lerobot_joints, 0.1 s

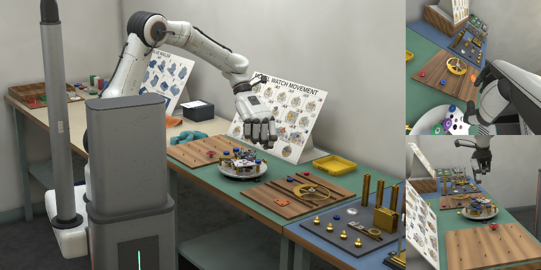R joints 70 21 100 -64 88 94, 112 -540 142, -2 -1 -100, -99 -10 2, 29, tips 23 31 156, 23 101 157, 9 62 105, -14 57 93, -30 56 83. Torso joints 519. Base. Camera -1591 372 872, 87 -36 -34, -38 -92 0
{"j1.pos": 69.6, "j2.pos": 20.7, "j3.pos": 99.8, "j4.pos": -64.2, "j5.pos": 88.3, "j6.pos": 94.3, "grip.pos": 22, "thumb_x.pos": 23.1, "thumb_y.pos": 31.0, "thumb_z.pos": 155.9, "index_x.pos": 23.3, "index_y.pos": 101.5, "index_z.pos": 157.0, "middle_x.pos": 9.0, "middle_y.pos": 61.8, "middle_z.pos": 105.3, "ring_x.pos": -13.7, "ring_y.pos": 57.5, "ring_z.pos": 93.1, "little_x.pos": -30.3, "little_y.pos": 56.4, "little_z.pos": 83.2, "t1.pos": 519.2, "forward.pos": 0.0, "left.pos": 0.0, "turn_left.pos": 0.0}

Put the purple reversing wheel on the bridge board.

{"j1.pos": 65.1, "j2.pos": 25.1, "j3.pos": 91.1, "j4.pos": -64.2, "j5.pos": 98.8, "j6.pos": 93.8, "grip.pos": 21, "thumb_x.pos": 23.2, "thumb_y.pos": 31.1, "thumb_z.pos": 155.9, "index_x.pos": 23.4, "index_y.pos": 101.7, "index_z.pos": 156.8, "middle_x.pos": 9.0, "middle_y.pos": 61.7, "middle_z.pos": 105.4, "ring_x.pos": -13.8, "ring_y.pos": 57.6, "ring_z.pos": 92.8, "little_x.pos": -30.2, "little_y.pos": 56.0, "little_z.pos": 83.8, "t1.pos": 519.2, "forward.pos": 0.2, "left.pos": 0.1, "turn_left.pos": 0.0}
